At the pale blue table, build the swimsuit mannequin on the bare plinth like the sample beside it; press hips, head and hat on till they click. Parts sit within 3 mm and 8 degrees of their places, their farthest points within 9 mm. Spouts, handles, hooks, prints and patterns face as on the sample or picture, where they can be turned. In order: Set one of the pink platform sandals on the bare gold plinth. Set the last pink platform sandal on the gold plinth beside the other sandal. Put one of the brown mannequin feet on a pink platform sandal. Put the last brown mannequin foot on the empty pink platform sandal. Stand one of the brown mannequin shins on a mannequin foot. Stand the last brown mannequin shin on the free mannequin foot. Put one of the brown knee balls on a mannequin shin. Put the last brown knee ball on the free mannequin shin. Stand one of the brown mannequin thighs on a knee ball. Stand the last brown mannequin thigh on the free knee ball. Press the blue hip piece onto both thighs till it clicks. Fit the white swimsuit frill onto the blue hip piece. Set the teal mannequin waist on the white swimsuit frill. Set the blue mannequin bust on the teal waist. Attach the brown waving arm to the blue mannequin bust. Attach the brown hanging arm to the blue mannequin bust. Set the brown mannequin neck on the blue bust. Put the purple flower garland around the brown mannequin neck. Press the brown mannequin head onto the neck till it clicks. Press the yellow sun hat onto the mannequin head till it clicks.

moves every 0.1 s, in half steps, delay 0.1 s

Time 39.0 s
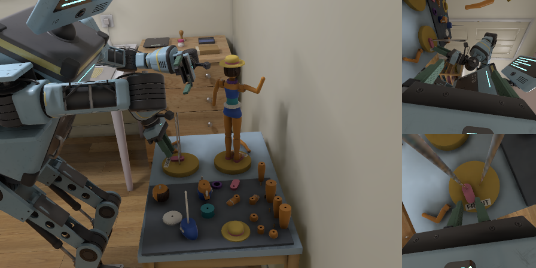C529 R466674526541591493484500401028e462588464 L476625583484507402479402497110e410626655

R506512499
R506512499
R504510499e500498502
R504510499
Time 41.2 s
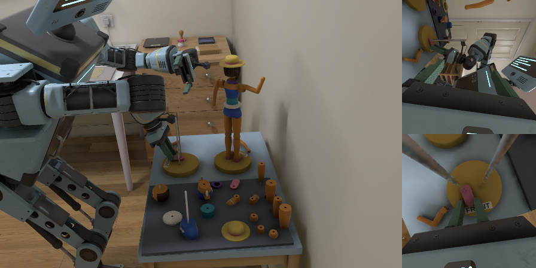C529 R468677525541591493485499401024e462589465 L475625583484507402478402497110e410626655

R485458505
R482436503e499458494
R488420502e498444486
R496404499e495434481
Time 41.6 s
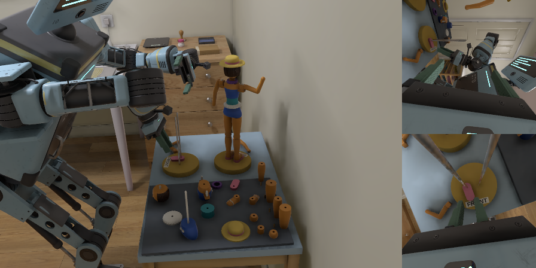C529 R465669526541591494485500401024e462584464 L476625583484507402479402497110e410626655

R499394496e490432477
R501392494e488434474
R504392487500502498500e483434472
R507394481499502496500e480436467
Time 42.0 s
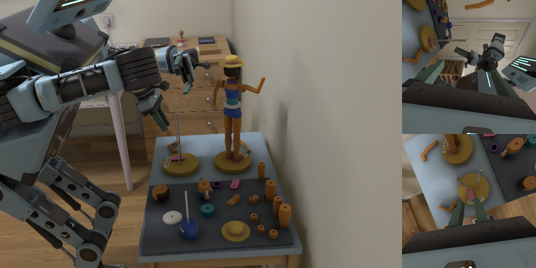C529 R465644525541591494485500401024e460570459 L476625583484507402479402497110e410626655

R512406464497504494500e479444457
R520432438497508492500e478458439
R529470418496510488500e481478430
R542510410496512486500e487502431
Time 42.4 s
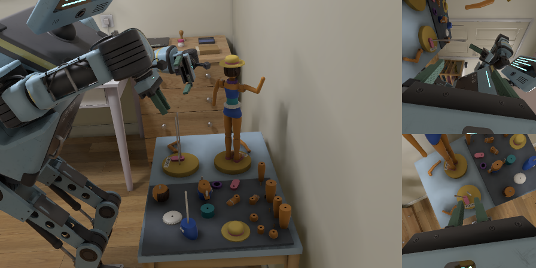C529 R468626515546588491481500402024e456558449 L476625583484507402479402497110e410626655

R555536416496512486500e494522438
R571544428496510488500e496526448
R581542438496510488500
R591536449498508488500
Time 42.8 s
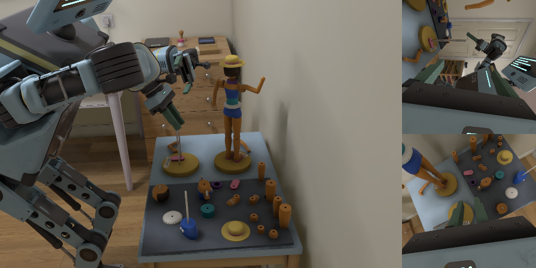C529 R481633498553584484473499404024e454561435 L476625583484507402478402497110e410626655

R593538461498506490500
R592546467497506492500e509536494
R585556474497506492500e513538506
R576564480499504494500e514542514
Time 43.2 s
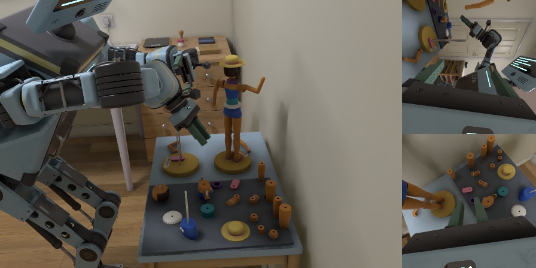C529 R501643489557580480468499405024e455569430 L476625582484507402478402497110e410625655

R565574486499502496500e514548514
R555578491501500496500e515554518 Le500508500
R548578496501500496500e514552522
R542578497
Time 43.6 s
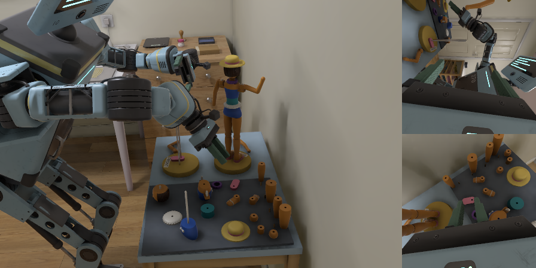C529 R513657486559578479466500406024e458579433 L476625583484507402479402497110e410626655

R530574499
R521558503500500500500
R513536504
hold
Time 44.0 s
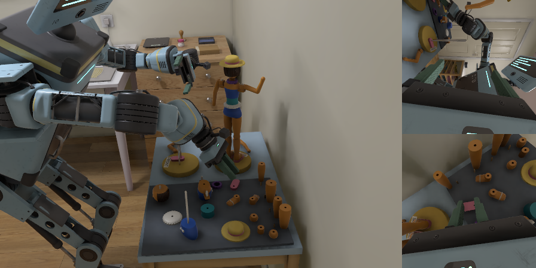C529 R521673485559577478466500406024e460589438 L476625582484507402479402497110e410626655

hold
hold
R500500500
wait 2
R500500500500500500538
hold
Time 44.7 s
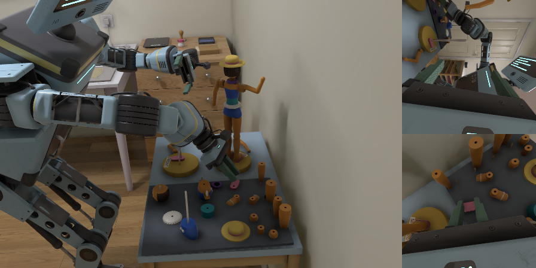C529 R521674485560577478466500406024e460591438 L476625583484507402479402497110e410626655

hold
hold
hold
hold
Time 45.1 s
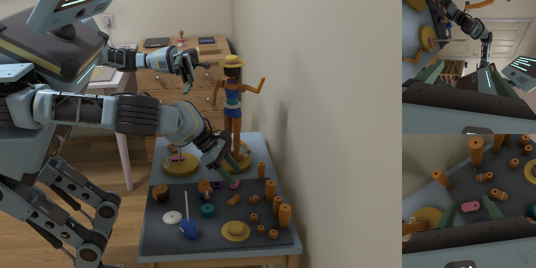C529 R521674485560577478466500406062e460591438 L476625583484507402479402497110e410626655

R500510500
R502526502500500498500e502514510
R502536502e502518514
R500530500
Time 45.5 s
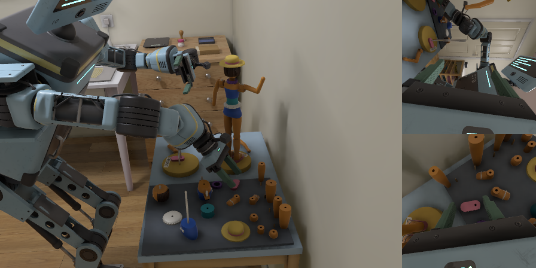C529 R522677486560577478466500406062e460593439 L476625582484507402478402497110e410626655

R498520498
R500508500
hold
hold
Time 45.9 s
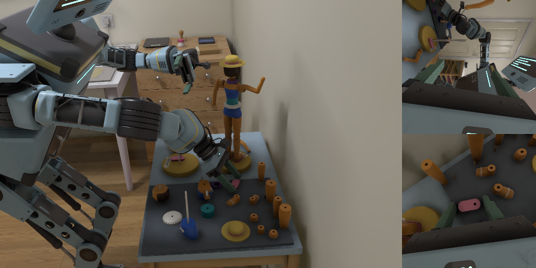C529 R522681485560577478466500406062e460595440 L476625582484507402479402497110e410626655

hold
R500500500500500500494
hold
R500500500500500500494
R500500500500500500494
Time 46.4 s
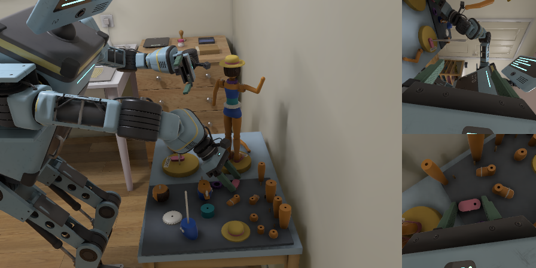C529 R522681486560577478466500406052e460595440 L476625583484507402479402497110e410626655

R500500500500500500494
hold
R500500500500500500494
R500500500500500500494
R500488500
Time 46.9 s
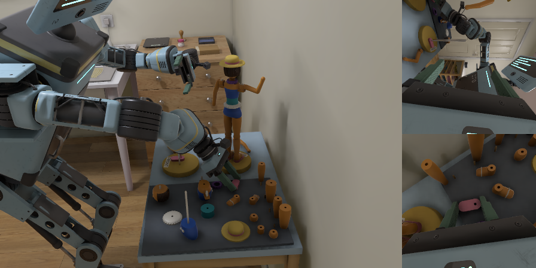C529 R522681486560577478466500406049e460595440 L476625583484507402479402497110e410626655

R500466500
R500438500
R500416500e495442481
R496400503498496502500e493428481
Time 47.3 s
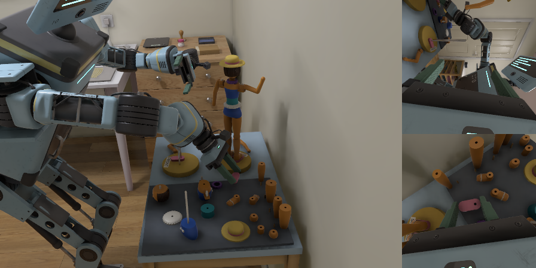C529 R522671486560577478466500406049e460591438 L476625583484507402479402497110e410626655

R489392508499490506500e488424478
R480394513498480511500e481428471 Le500502500
R471394521498468514500e477428469
R458406527499456516500e472436464
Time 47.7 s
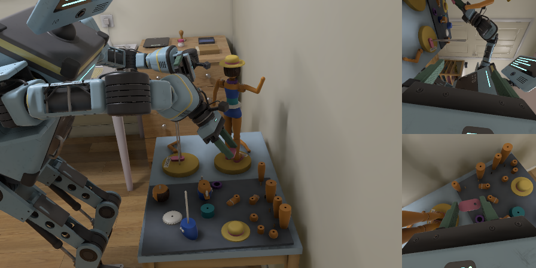C529 R518648488558580484477498403049e457575433 L476625583484507402479402497110e410626655

R445416537499444518500e469448458
R438434540499438518500e469458460
R438448542501434516500
R436462543502432514500
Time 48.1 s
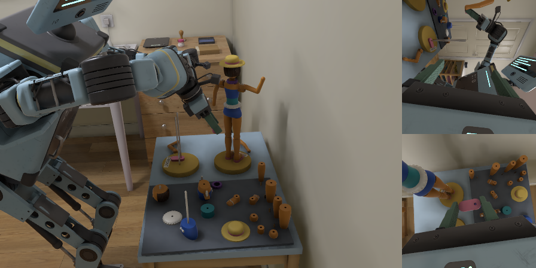C529 R506631496550587506519496402049e451563425 L476625583484507402478402497110e410626655

R436472543506430509500
R436480543507430505500e485510468
R434488541508432501500e487516470
R434490541512432498500e489522471
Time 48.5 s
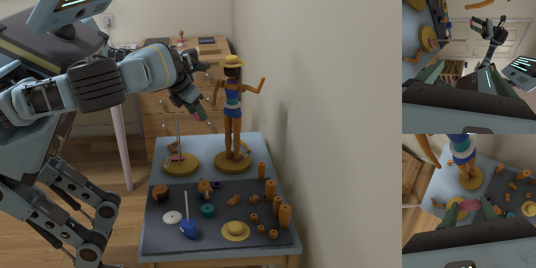C529 R492626505534588532566502425049e447563417 L476625582484507402479402497110e410626655

R434494541514432496500e491528471
R436498541517434491500e497540478
R437506538518438489500e499546482
R448512531517448489500e499542484
